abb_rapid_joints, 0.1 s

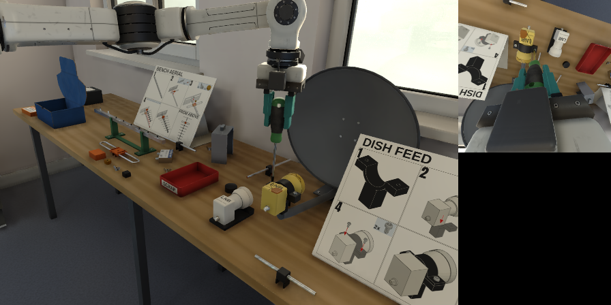R joints 14 88 77 50 -80 -98 101, 806 -428 297, 0 0 -100, -29 96 0, 33. Torso joints 389. Base. Camera 169 -772 526, 74 55 -39, 61 -79 2
MoveAbsJ [13.8,87.5,77.5,50.0,-80.0,-97.8,100.5], vmax, fine, tool0;
g_MoveTo 33.1;
Set_torso [389.0];
Set_base [0.0,0.0,0.0];

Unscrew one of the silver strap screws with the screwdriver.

MoveAbsJ [13.6,89.6,82.9,49.7,-85.1,-95.0,106.4], vmax, fine, tool0;
g_MoveTo 0.0;
Set_torso [386.6];
Set_base [-0.1,0.0,0.0];
